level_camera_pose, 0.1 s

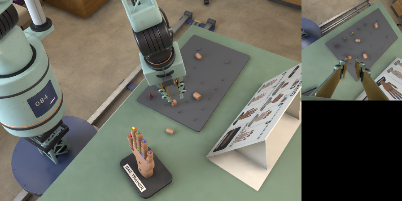R 43 865 728, 19 96 22, 96 -22 14, 30. Base. Camera 968, -4 78 63, 100 5 0
R511716432519596522596478514030 B500500500

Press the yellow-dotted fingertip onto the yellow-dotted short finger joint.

R511717432511593535596480522030
